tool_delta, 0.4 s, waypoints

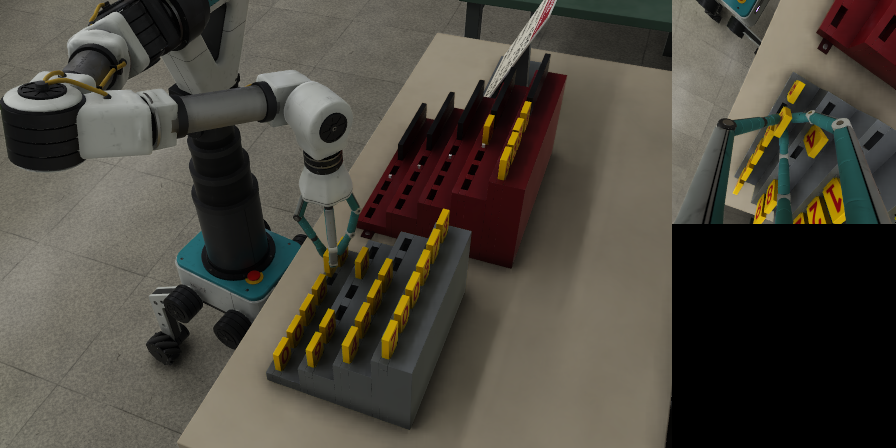R -55 903 857, 0 100 0, 92 0 -40, 16, tips 0 -12 200, 13 7 200, -13 8 200. Base. Camera 1772, -4 70 72, 100 5 0

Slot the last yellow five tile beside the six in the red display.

R548533414500500500486t500510497i497493498m502493499 B500500500
